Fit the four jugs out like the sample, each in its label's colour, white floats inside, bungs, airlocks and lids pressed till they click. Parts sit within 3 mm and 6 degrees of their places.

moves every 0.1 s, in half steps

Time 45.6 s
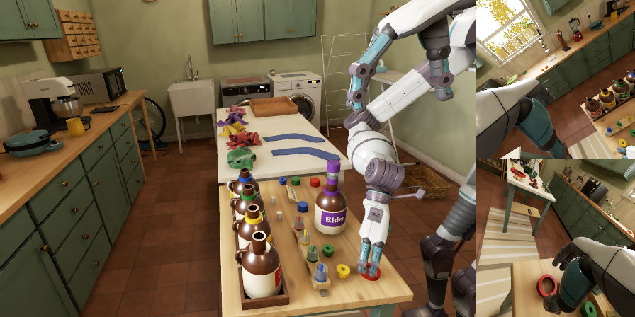C525 R584659403500600500440499420071t521513653i534604655m509604654e625604536 L562529361500600501600500506119t522514652i530370654m506370654e661545309

hold
hold
R500518498t500504500i500497500m500496500e500500500
R498536499t500505500i500496500m500495500
R498544499t500505500i500495500m500495500
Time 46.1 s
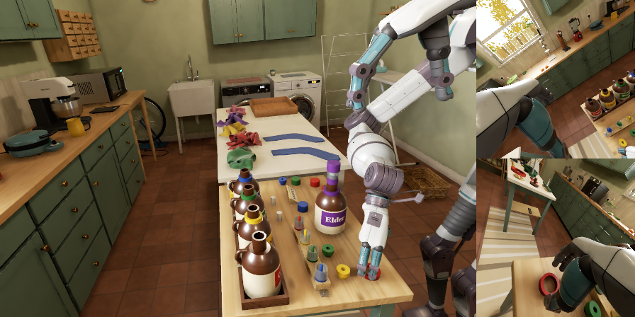C525 R583663403500600500440500420064t522516653i534601655m509600655e625604536 L562529361500600501600500506119t522514652i530370654m506370654e661545309

R500538498t500504500i500495500m500495500
R500526498t500504500i500495500m500495500
R500516500t500504500i500494500m500495500
Rt500504500i500494500m500495500
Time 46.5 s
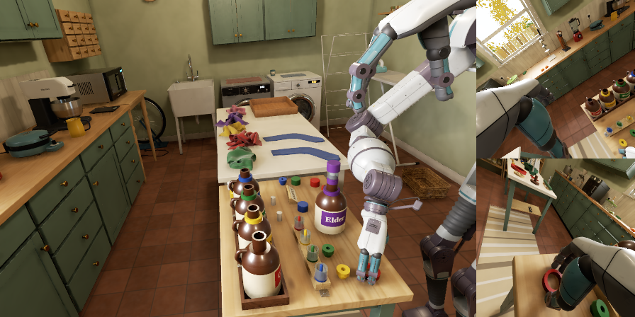C525 R583668402500600500440500420053t522520653i534594655m509594655e627606535 L562529361500600501600500506119t522514652i530370654m506370654e661545309

Rt500504500i500494500m500495500
Rt500504500i500493500m500495500
R500502500t499500500i500498500m500499500
Rt500507499i499496499m500498499
